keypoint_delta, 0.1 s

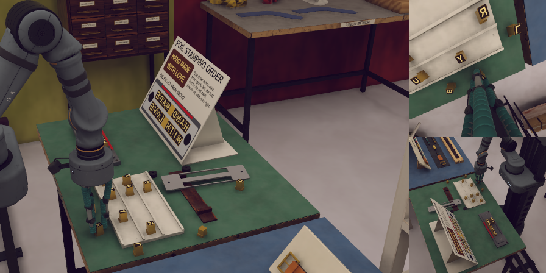R -249 837 1111, 0 100 -1, 65 -1 -76, 21. Base. Camera 853, 1 47 88, 100 -2 0

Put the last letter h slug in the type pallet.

R499492508502499497496499504 B500500500
